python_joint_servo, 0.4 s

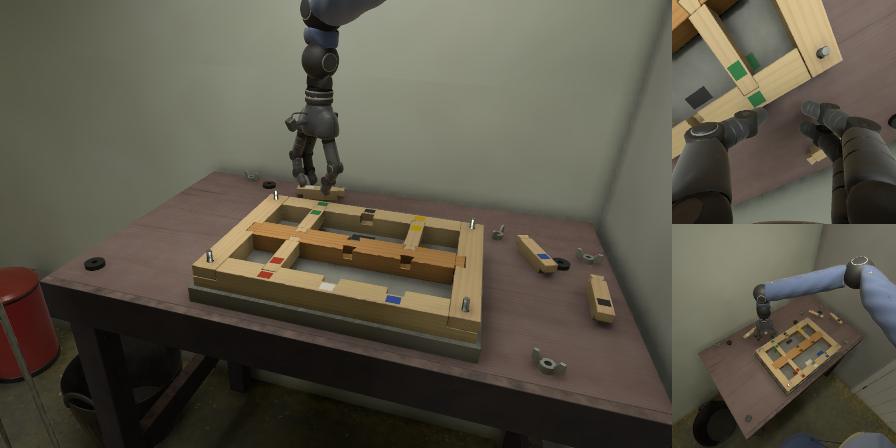R joints 84 39 -106 87 -70 -2 85, 810 -270 111, -2 2 -100, 58 81 0, 43, tips 0 -33 177, 15 32 178, -15 32 178. Torso joints 909. Base. Camera -142 -558 499, 87 22 -45, 26 -97 3
arm.servo_j([1.474, 0.672, -1.852, 1.525, -1.225, -0.040, 1.477])
arm.gripper.move(0.043)
arm.move_thumb(0.000, -0.033, 0.177)
arm.move_index(0.015, 0.032, 0.178)
arm.move_middle(-0.015, 0.032, 0.178)
torso.move(0.909)
base.move(0.000, 0.000, 0.000)

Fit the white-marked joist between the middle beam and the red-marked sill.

arm.servo_j([1.457, 0.584, -1.819, 1.350, -1.241, -0.022, 1.710])
arm.gripper.move(0.042)
